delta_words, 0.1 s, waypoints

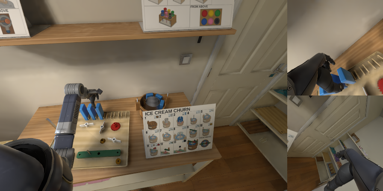R 475 318 119, 39 91 16, 53 -36 77, 96, tips 15 -12 123, 21 106 124, 4 106 125, -13 107 122, -28 104 102. L -321 569 526, -1 100 -1, 5 -1 -100, 46, tips 15 -5 124, 15 -88 125, 6 -44 74, -10 -40 66, -22 -40 59. Base. Camera 1597, 0 69 72, 100 0 0

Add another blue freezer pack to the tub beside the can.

R right 0 tipaway 0 L right 1 down 34 tipaway 0 close 1t500500500i500500500m500500500r500500500l501500499 B500500500
